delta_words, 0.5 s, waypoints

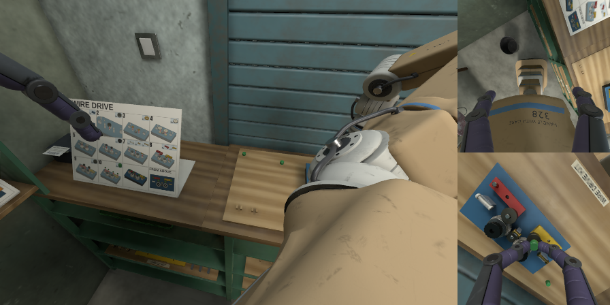R 357 440 422, 1 100 0, -88 1 -48, 10, tips 0 -13 145, 0 14 146. L -189 106 103, 0 100 0, 58 0 81, 126, tips 0 75 146, 0 -74 147. Base. Head -54 40. Camera 543, 0 65 76, 100 0 0

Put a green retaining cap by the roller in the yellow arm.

R left 1 down 2 away 1 tipaway 0 close 10t500508497i500487495 L right 0 B500500500 E500500
